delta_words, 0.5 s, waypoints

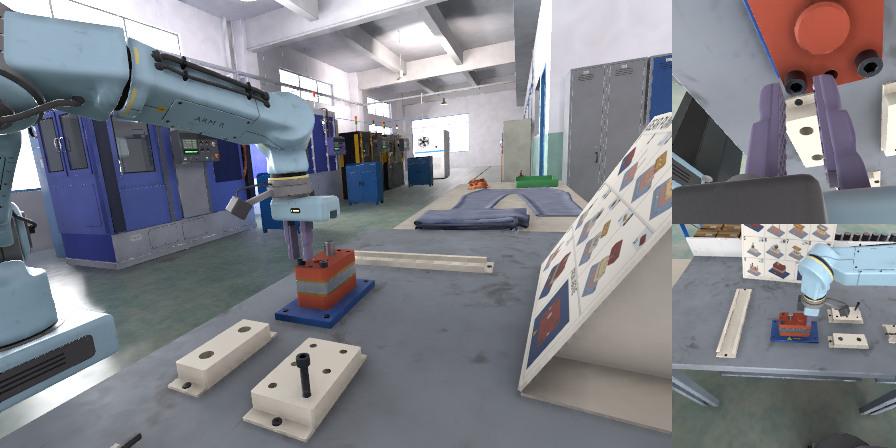R -75 137 544, 0 100 0, 84 0 -54, 17. Camera 237, -1 18 98, 100 8 0

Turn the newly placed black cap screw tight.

R left 1 up 1 near 8 ccw 55
